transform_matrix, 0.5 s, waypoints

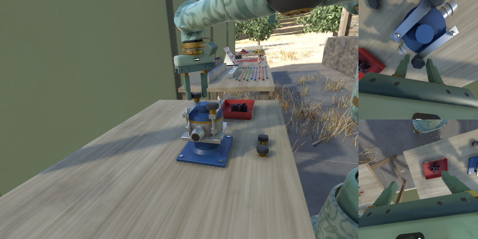R 399 -244 369, 0 0 -100, 0 100 0, 110. L 600 168 165, 0 0 -100, 77 63 0, 41. Base. Camera 401 707 309, 42 -83 -36, -91 -41 -11
right matrix: -1.000 0.000 0.000 0.399 0.000 1.000 0.000 -0.244 0.000 0.000 -1.000 0.369; gripper: 0.110
left matrix: -0.635 0.773 0.003 0.600 0.773 0.635 0.002 0.168 -0.001 0.003 -1.000 0.165; gripper: 0.041
base: 0.000 0.000 0.000

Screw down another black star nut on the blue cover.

left matrix: -0.523 0.852 0.002 0.601 0.852 0.523 0.001 0.167 0.000 0.002 -1.000 0.165; gripper: 0.001
